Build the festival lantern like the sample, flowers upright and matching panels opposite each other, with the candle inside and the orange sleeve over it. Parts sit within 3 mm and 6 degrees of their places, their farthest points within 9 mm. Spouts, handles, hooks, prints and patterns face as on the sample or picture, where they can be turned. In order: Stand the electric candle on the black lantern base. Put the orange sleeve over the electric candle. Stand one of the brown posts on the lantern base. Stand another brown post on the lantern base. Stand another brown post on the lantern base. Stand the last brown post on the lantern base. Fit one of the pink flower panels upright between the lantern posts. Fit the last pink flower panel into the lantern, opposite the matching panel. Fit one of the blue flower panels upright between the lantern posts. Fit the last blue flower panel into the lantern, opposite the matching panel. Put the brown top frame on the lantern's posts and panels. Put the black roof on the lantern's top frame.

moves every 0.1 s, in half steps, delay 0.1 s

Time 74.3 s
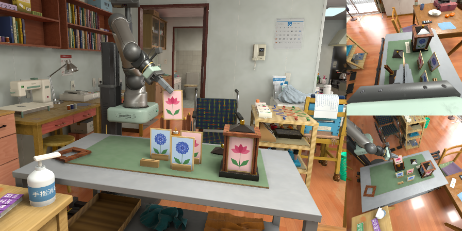C512 R500535523572567481475500403002e428457610

R503538500499500504500
R506546499501500506500
R506548499
R506548499502502504500
R503550500501502506500
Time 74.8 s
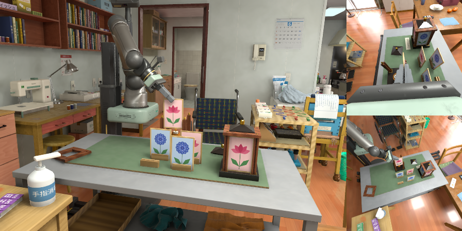C512 R501547523570569482475500403002e428461605

R503552500
R500552500
R500548500
R500540500
R500532500
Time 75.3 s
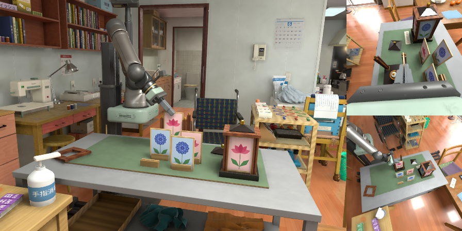C512 R502560523568571482474500403002e427467598

R500522500
R500516500
hold
R498502499
hold
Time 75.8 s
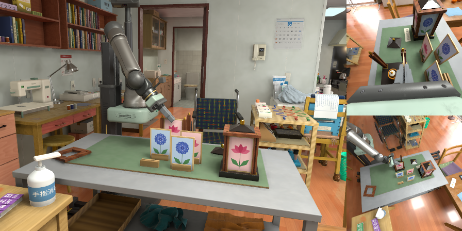C512 R502565523568571482474500403002e426469597

hold
R500500500
R500500500500500500519
hold
hold
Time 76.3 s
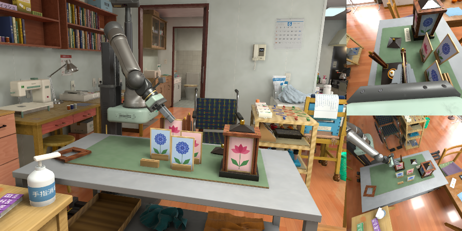C512 R501565523568571482474500403021e426469597

hold
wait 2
R497486500500500500504
R494470498
R500458480
R510458457
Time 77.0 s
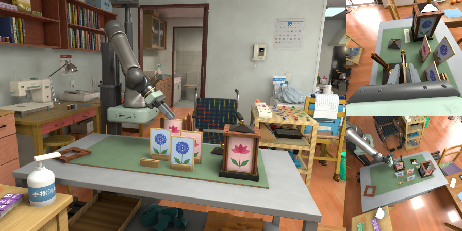C512 R501559521568571482474500403025e427467598

R520474433500498500500
R528492419
R532502417
R530500423
R523500440
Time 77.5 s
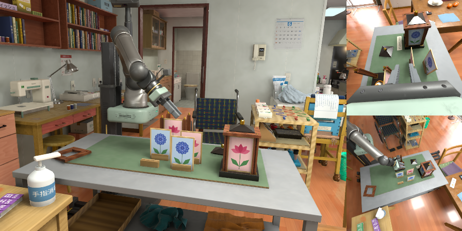C512 R508556501569571483475500403025e437477587

R514502461
R506500482
hold
hold
R500500500500498500500
hold
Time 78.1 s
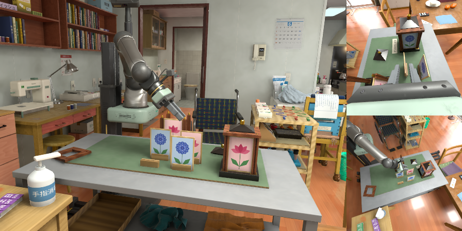C512 R510556496569571483475500403025e440482584

hold
hold
R510510497
R522522494
R530534493
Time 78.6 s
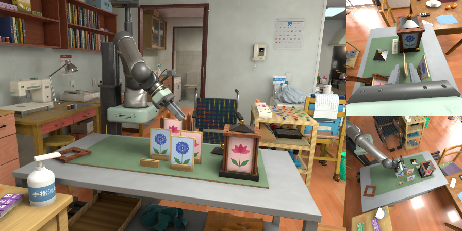C512 R512558495569571483476500403025e441484583

R532538491
R523540492
R515538496
R508530499
R507524498
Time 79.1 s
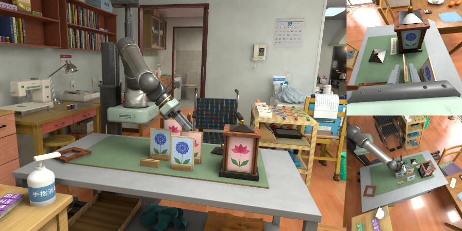C512 R518568494569571483476500403025e444490579

R504514498
hold
hold
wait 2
R500500500500500500475
hold
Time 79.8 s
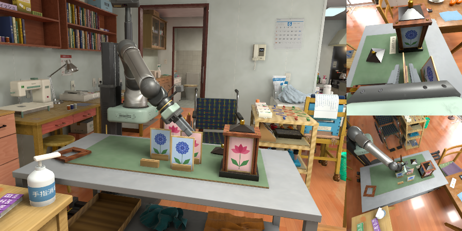C512 R519570493569571483476500403025e445492578

hold
hold
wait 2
R500482500
R499458502
R498432506
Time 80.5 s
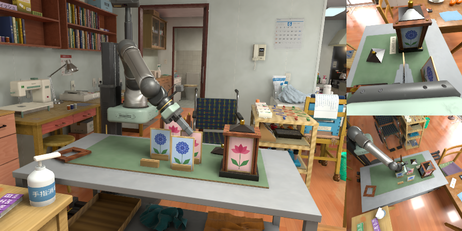C512 R519568493569571483476500403002e445489580

R498418513
R494408528
R490406543500500497500
R489406552
R486410555500500497500
